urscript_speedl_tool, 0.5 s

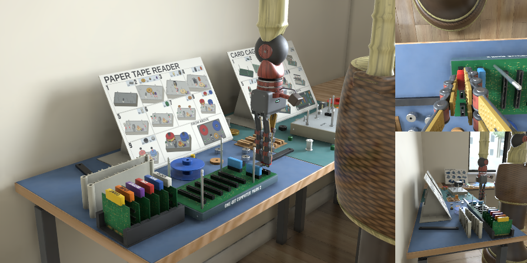R 179 456 1168, -1 100 0, -69 0 -73, 11. Base. Camera 538, 0 32 95, 100 1 0

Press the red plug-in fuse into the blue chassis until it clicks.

speedl(in_tool([-0.002, 0.000, 0.031, 0.01, -0.01, 0.02]), a=5)
rq_move(255)
set_base([0.000, 0.000, 0.000])
